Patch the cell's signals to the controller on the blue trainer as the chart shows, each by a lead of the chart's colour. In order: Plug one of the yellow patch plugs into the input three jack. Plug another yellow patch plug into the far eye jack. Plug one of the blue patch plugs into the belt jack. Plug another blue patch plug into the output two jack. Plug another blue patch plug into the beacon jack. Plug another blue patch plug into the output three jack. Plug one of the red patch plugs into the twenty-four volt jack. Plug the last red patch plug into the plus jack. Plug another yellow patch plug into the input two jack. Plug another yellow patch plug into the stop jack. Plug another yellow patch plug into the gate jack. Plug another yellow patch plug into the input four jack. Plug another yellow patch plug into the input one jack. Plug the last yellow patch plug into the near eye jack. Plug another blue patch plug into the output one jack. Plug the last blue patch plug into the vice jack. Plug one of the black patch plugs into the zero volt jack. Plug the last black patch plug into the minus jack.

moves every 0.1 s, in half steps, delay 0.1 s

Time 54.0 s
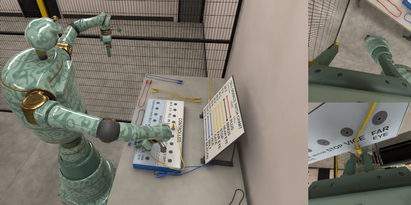C541 R470736433437574523466501406021e450656390 L420675582500600500511500401110e358644611

R500516500
R500512500
R500506500
hold
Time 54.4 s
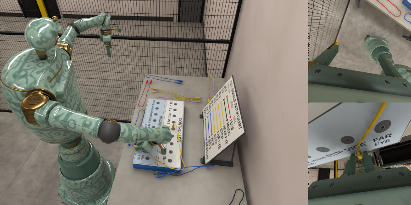C541 R470739433437574523466501406021e450659392 L420675582500600500511500401110e358644611

R499504498500500500479
hold
hold
R498504501
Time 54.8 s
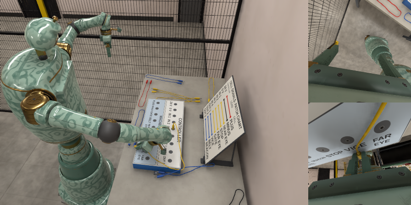C541 R470739433437574523466501406011e450659392 L420675582500600500511500401110e358644611

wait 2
R502480499503498498500
R503456495509494495500
R507444489525484490500
R509450485542474485500
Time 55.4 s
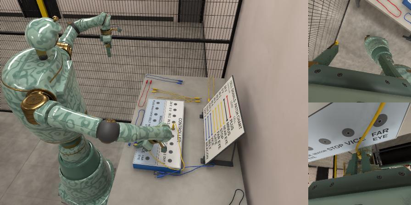C541 R471731432439575526472510405011e449654387 L420675582500600500511500401110e358644611

R512468483548470480500
R512486483548470477500
R512494486546470474500
R512496486546470471500
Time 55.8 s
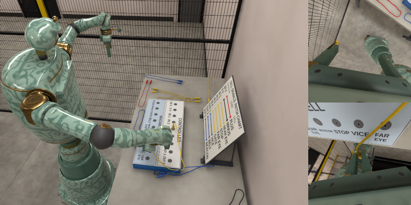C541 R473727428444573539498546411011e446653379 L420675582500600500511500401110e358644611

R510498484544470468500
R510500484542470466500
R512498486541470465500
R512498486540472463500
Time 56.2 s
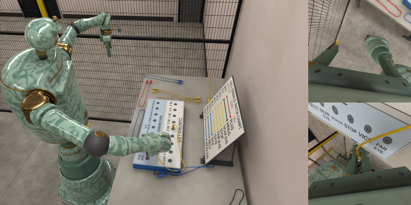C541 R476727425451573548527565429011e443655374 L420675582500600500511500401110e358644611

R512494486537472460500
R510492484536472459500
R510490484532472457500
R512490486531472455500
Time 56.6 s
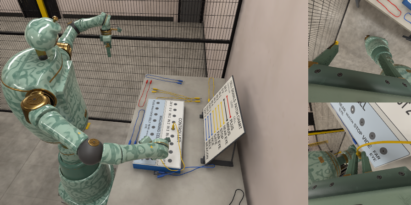C541 R478725422461571559560568457011e438657367 L420675582500600500511500401110e358644611

R512490486530472454500
R512492486528474452500
R510494484524474450500
R510498484521474450500
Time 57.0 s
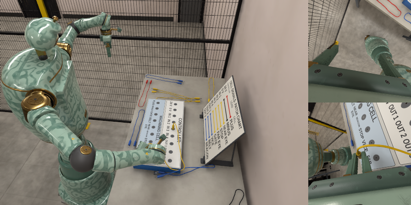C541 R481724419474570567587547484012e432658360 L420675582500600500511500401110e358644611

R512504486520474448500
R512510486517476448500e479506481
R510520487514480456500
R508526488508486468500
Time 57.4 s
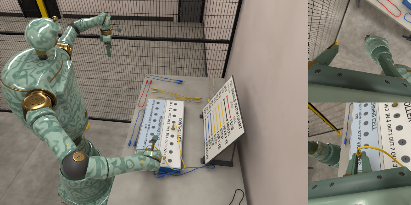C541 R484726415488568573599508508012e426660355 L420675582500600500511500401110e358644611

R504520492504492482500
hold
hold
hold
R500506503
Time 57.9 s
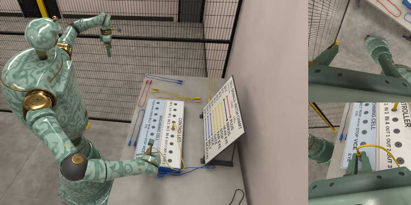C541 R484729414491567573599500511012e426662355 L420675582500600500511500401110e358644611

R499514506500500497500
R499516506
R498512501
R499510498
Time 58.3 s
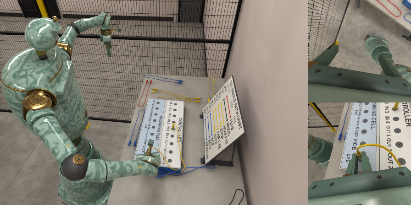C541 R484731415492567574599499512012e426663355 L420675582500600500511500401110e358644611

R499508498
R500510500
R500510500
R498508501
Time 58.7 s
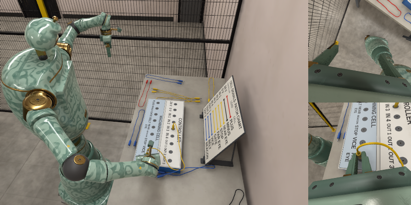C541 R484733415492567574599499511012e426664356 L420675582500600500511500401110e358644611

hold
hold
R498514501
R498520501497500500500
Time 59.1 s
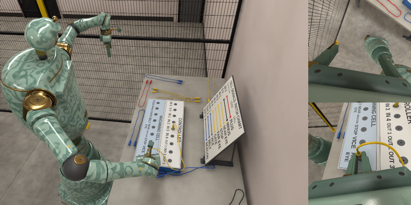C541 R484734415492567574599499511012e426664356 L420675582500600500511500401110e358644611

R498516501
hold
hold
hold
R500516500
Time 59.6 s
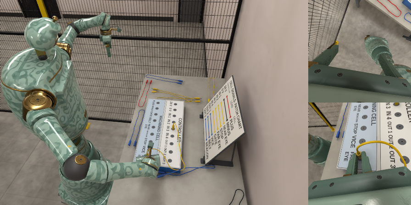C541 R484735415492567574599499511012e426665356 L420675582500600500511500401110e358644611

R500518500496498501500
R500518500
hold
hold
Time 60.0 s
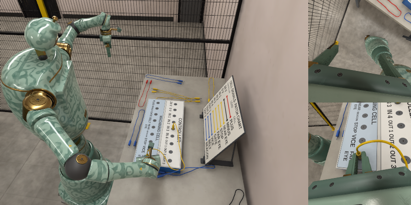C541 R484736415491568573599499512012e427665357 L419675582501600500511500401110e358644611

hold
R500506500
R500502500500500500500
R498498501
R498496501
R498494501
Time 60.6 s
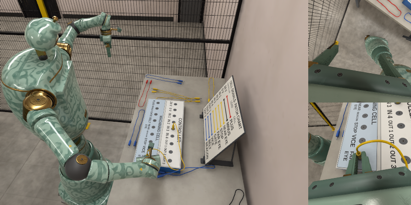C541 R484736415492568573599499512012e427665357 L420675582500600500511500401110e358644611

hold
R500494500503500500500
hold
hold
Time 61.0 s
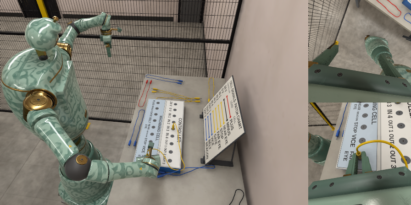C541 R484736415491568573599499512012e427665357 L420675582500600500511500401110e358644611

R498496501
R498498501500500500510
hold
hold
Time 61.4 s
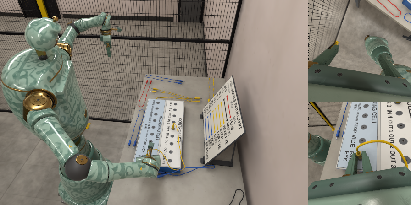C541 R484736415491568573599499512022e427665357 L420675582500600500511500401110e358644611

hold
R501498494
R503480478
R505458461
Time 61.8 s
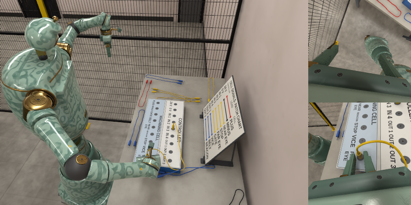C541 R485734413491567573599499512022e426664356 L420675582500600500511500401110e358644611

R502434458
R503416462
R504408469
R503408475501500502500
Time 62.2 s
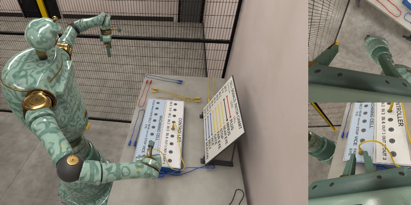C541 R486718405492568573599499512022e423657351 L420675582500600500511500401110e358644611

R501420482
R500438490
R499466496
R500488500
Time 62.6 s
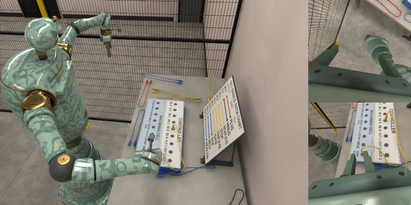C541 R486705402492567573599499512022e420653349 L420675582500600500511500401110e358644611

hold
R500500500
hold
hold
B501500500
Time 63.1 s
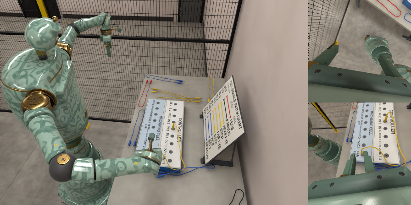C541 R486704402491567574599500512022e420652349 L420675582500600500511500401110e358644611

B505499500
B509497500
B514496500
B518494500
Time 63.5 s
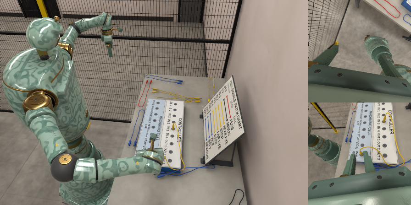C541 R488704402491567573599500512022e422652348 L422675581501600500511500401110e360644610

B522493500
B525492500
B527492500
B529491500
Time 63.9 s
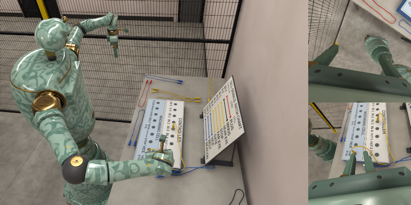C541 R500704399491567574599500512022e435652346 L434675579500600500511500401110e373644608

B530491500
B529491500
B528491500
B527492500
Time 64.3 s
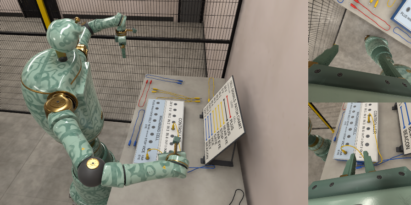C541 R513704397491567574599500512022e448652344 L447675577500600500511500401110e385644606

B524493500
B520494500
B516495500
B512496500
